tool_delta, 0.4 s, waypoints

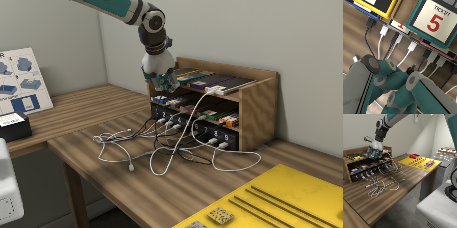R -47 298 1056, 7 93 37, 23 34 -91, 8, tips 0 -5 133, -21 7 90, 10 14 131, 14 1 115, 9 -9 116. Base. Camera 459, -2 34 94, 100 7 0

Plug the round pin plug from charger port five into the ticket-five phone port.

R505498504488485504492t500505496i501500503m498497498r499493494l503506494 B500500500
